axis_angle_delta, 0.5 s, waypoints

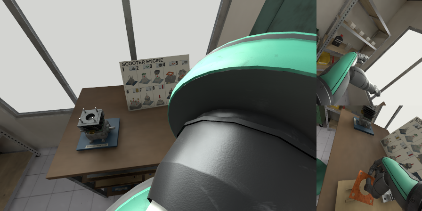R 123 -463 64, -1 16 -99, 97 22 3, 2, tips 18 33 107, 19 57 108, 6 44 65, -10 42 58, -22 40 53. L 402 387 520, 63 -77 -9, -78 -61 -14, 96, tips 15 12 123, 21 -106 124, 4 -106 125, -13 -107 122, -28 -104 102. Base. Head -54 48. Camera 46 -65 644, 39 -55 -74, -81 -58 0

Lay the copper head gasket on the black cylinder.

right position: 6.9 4.1 8.9; rotation: -0.41 -0.08 0.91 3.8; gripper: 0.0; thumb: 0.0 0.2 -0.2; index: 0.0 -0.4 -0.2; middle: 0.0 0.0 0.0; ring: 0.0 0.0 0.0; little: 0.0 0.0 0.1
left position: 0.0 0.0 0.0
base: 0.0 0.0 0.0
